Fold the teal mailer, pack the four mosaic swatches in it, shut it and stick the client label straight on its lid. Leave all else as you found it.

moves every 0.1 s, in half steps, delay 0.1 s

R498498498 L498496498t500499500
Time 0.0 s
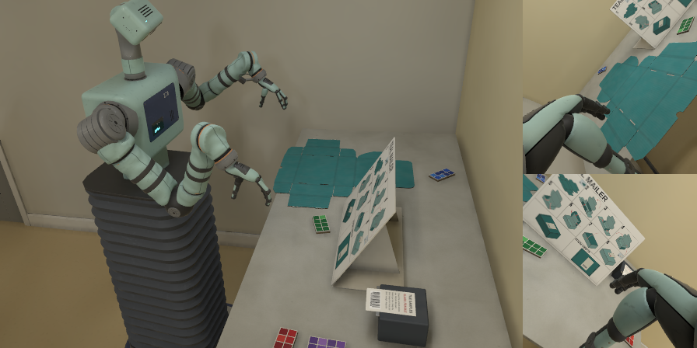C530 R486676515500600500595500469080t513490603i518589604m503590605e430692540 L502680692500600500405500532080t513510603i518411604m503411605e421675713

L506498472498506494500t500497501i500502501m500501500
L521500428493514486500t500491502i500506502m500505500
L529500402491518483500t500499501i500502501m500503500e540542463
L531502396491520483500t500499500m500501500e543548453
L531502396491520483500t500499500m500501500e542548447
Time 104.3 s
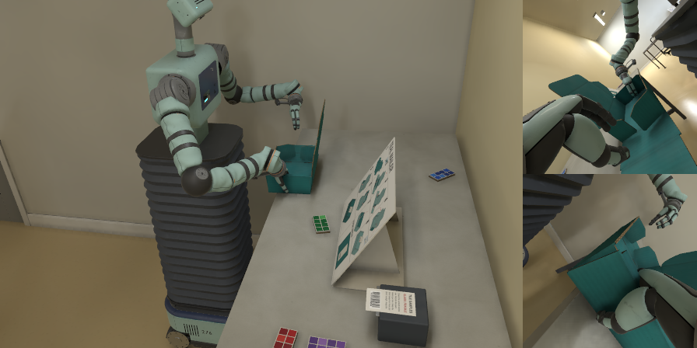C530 R512731615527596494523500597005t512532603i517548604m504550604e444678545 L525710705503587451495549587033t512483605i518438605m504437605e456692767

R498502500t503521490i499488494m500494497
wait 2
Rt504521490
hold
R500500500500498498500t504519491i501489496
R500502500498498490500t504517492i501490496m500495498
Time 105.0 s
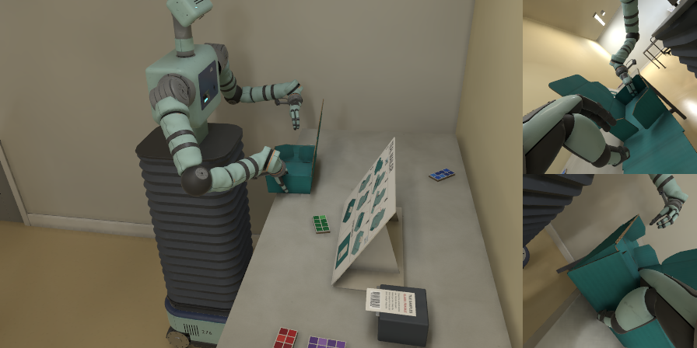C530 R512731615527596493523500597004t512532603i516548603m503549604e444678545 L525710705503587451495549587033t512483605i518438605m504437605e456692767

R502504500496498481500t502513495i500493498m500497499
R501506498497496476500t500505498i499498499m500499499
R503506497497496478500t499500500i499500500m500500499
R505508497496498484500m500500499
Rm500500501
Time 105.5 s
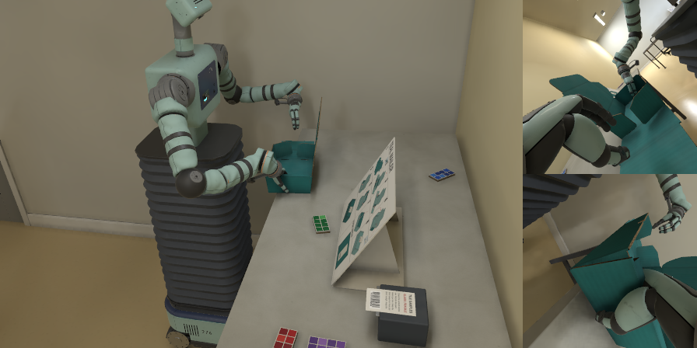C530 R512731615541591491521500598007t513530604i517548604m503550603e440680546 L524710705503587451495549587033t512483605i518438605m504437605e456692767

Rm500500501
Rt499503499
hold
R501512496t499504499
R501518496i499500500
R501522496t499505499
R501524494t499506498m500499499
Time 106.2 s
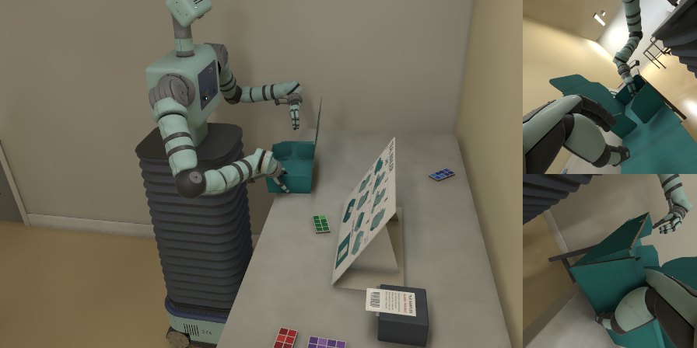C530 R513731615542590491521500598007t512529604i516548603m503550604e440680546 L524710705503587451495549587033t512483605i518438605m504437605e456692767

hold
R503524493t500507498m500499500
R503526493
Rt500508497
Rt500509497
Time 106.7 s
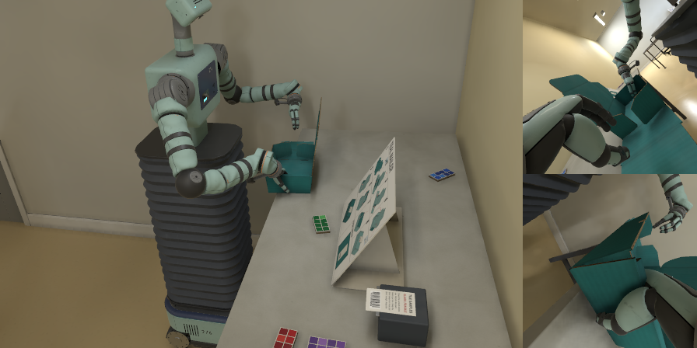C530 R512731615541591491521500598007t511529604i515547603m503549604e440680546 L524710705503587451495550587033t512483605i518438605m504437605e456692767

Ri501502501
Rt501509497
Rt501510497
Ri501502501
Rt501511496
Ri502502501
R501524494t501512496
Ri501502502
Rt501512496
R501526494t501513495m500500499
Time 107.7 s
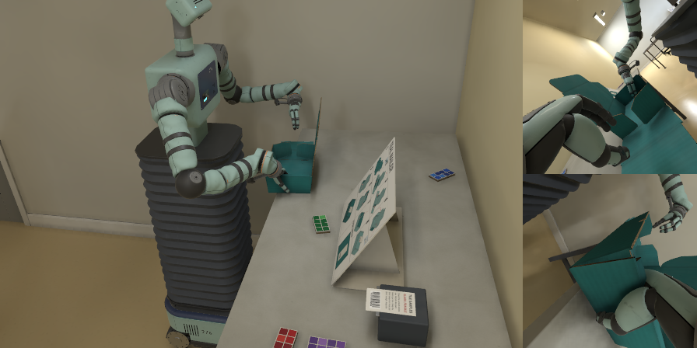C530 R513731615542590490521500598006t512530603i516548603m503549604e440681546 L524710705503587451495549587033t512483605i518438605m504437605e456692767

Rt501514495
hold
Rt501515494
Ri501503501
Rt501516494
hold
Rt501516493m500499500
